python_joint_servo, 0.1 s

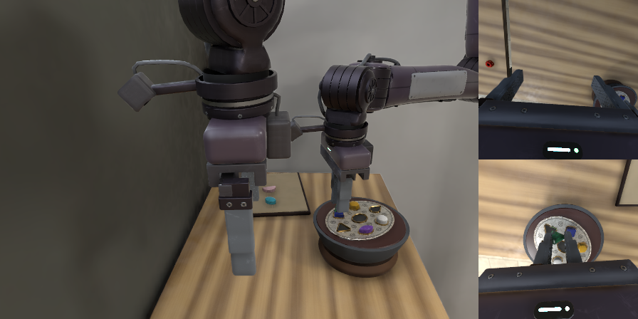R joints -11 0 -24 109 -30 -101 46, 337 -41 128, 0 -1 -100, 14 -99 1, 19. L joints 100 40 -114 99 -72 5 148, 486 195 259, 0 0 -100, 0 -100 0, 110. Torso joints 945. Base. Camera 457 473 461, 10 -90 -42, -99 -8 -7
right.servo_j([-0.196, -0.008, -0.427, 1.909, -0.526, -1.760, 0.799])
right.gripper.move(0.019)
left.servo_j([1.752, 0.700, -1.990, 1.725, -1.251, 0.090, 2.582])
left.gripper.move(0.110)
torso.move(0.945)
base.move(0.000, 0.000, 0.000)

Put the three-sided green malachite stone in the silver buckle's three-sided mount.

right.servo_j([-0.181, 0.011, -0.477, 1.870, -0.513, -1.723, 0.842])
right.gripper.move(0.000)
